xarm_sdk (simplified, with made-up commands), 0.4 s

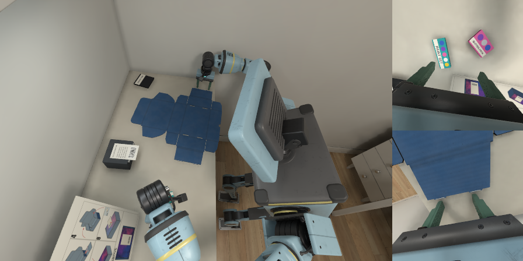R 371 -616 13, -1 0 -100, 99 -12 -1, 67. L 536 185 136, 0 0 -100, 1 100 0, 102. Base. Camera 470 298 863, -7 -55 -83, -99 -5 11
right.set_servo_cartesian([371.0, -616.0, 13.3, -179.4, -0.2, 83.4])
right.set_gripper_position(515)
left.set_servo_cartesian([535.8, 185.3, 136.2, -179.8, 0.0, 179.6])
left.set_gripper_position(788)
base.move(0.0, 0.0, 0.0)

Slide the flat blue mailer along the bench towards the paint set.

right.set_servo_cartesian([372.0, -608.1, 10.2, -179.4, -0.2, 83.4])
base.move(-0.1, -0.2, 0.0)
